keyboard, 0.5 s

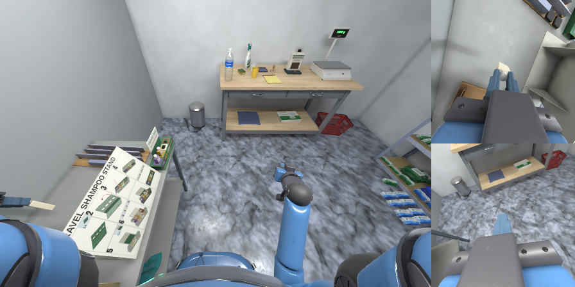R 311 571 381, 19 53 83, 97 0 -23, 0. L -784 591 219, 22 92 32, 95 -28 14, 18. Base. Camera 1601, 0 74 68, 100 0 0

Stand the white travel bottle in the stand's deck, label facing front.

L> d36 r44 w126 k1 q28 l6 x4
